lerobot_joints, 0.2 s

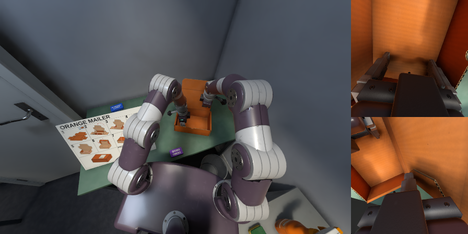R joints -15 31 18 83 -10 31 -62, 564 -78 924, 31 -1 -95, 94 -9 31, 0. L joints -14 49 10 93 23 28 -94, 480 38 797, 1 -19 -98, -100 -3 0, 93. Torso joints 654. Base. Head 12 54. Camera 10 14 1520, 57 12 -81, 20 -98 0
{"right_j1.pos": -14.7, "right_j2.pos": 31.0, "right_j3.pos": 18.3, "right_j4.pos": 82.5, "right_j5.pos": -10.2, "right_j6.pos": 31.0, "right_j7.pos": -62.0, "right_grip.pos": 0, "left_j1.pos": -14.5, "left_j2.pos": 48.6, "left_j3.pos": 9.7, "left_j4.pos": 92.9, "left_j5.pos": 22.8, "left_j6.pos": 27.6, "left_j7.pos": -94.1, "left_grip.pos": 99, "t1.pos": 654.2, "forward.pos": 0.0, "left.pos": 0.0, "turn_left.pos": 0.0, "pan.pos": 11.6, "tilt.pos": 54.4}

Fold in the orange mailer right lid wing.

{"right_j1.pos": -14.3, "right_j2.pos": 34.4, "right_j3.pos": 16.8, "right_j4.pos": 78.4, "right_j5.pos": -9.2, "right_j6.pos": 32.8, "right_j7.pos": -63.4, "right_grip.pos": 0, "left_j1.pos": -14.4, "left_j2.pos": 49.8, "left_j3.pos": 10.6, "left_j4.pos": 92.4, "left_j5.pos": 24.8, "left_j6.pos": 26.0, "left_j7.pos": -96.6, "left_grip.pos": 100, "t1.pos": 653.1, "forward.pos": 0.1, "left.pos": 0.0, "turn_left.pos": 0.0, "pan.pos": 11.5, "tilt.pos": 54.4}
